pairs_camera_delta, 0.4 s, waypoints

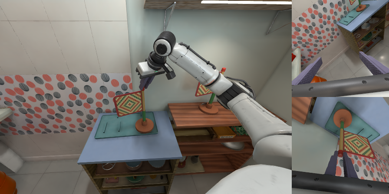R -13 -55 567, -29 46 84, -85 29 -45, 18. L -563 336 89, 12 4 99, 87 48 -13, 128. Head -32 33. Camera 1232, 0 -84 -54

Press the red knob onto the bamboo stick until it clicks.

R: position x=+1 y=+8 z=+4 rotation rx=-2.8 ry=+1.0 rz=-1.6 grip=-18 | L: position x=+0 y=-2 z=+2 rotation rx=-0.2 ry=-0.1 rz=-0.1
